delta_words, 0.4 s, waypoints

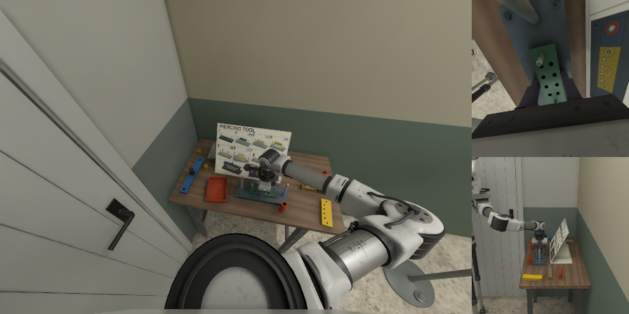R 124 671 380, 0 100 0, 20 -1 98, 42. Base. Head 0 49. Camera 707, 0 75 66, 100 0 0

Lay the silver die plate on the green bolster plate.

R up 4 tipaway 0 open 14 B500500500
